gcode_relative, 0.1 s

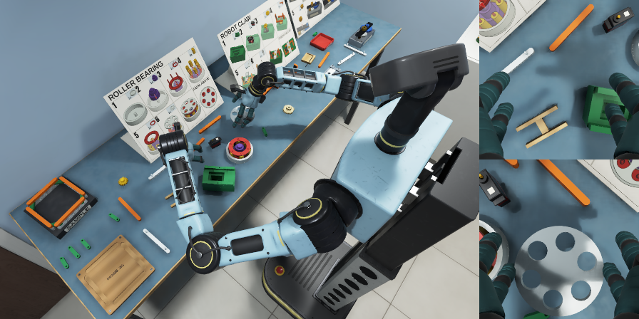R 587 -97 80, 33 29 -90, 67 -74 1, 112, tips 19 -65 131, 19 64 131, -19 55 130, -19 -55 130. L 571 212 131, 30 -27 -91, -68 -74 0, 98, tips 19 57 131, 19 -57 131, -19 -59 131, -19 59 131. Base. Camera 40 538 1030, 35 -41 -84, -76 -65 0

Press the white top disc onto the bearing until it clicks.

T1 G91 G1 X-15.0 Y17.4 Z3.8 A0.0 B-0.1 C-1.3 S111.5
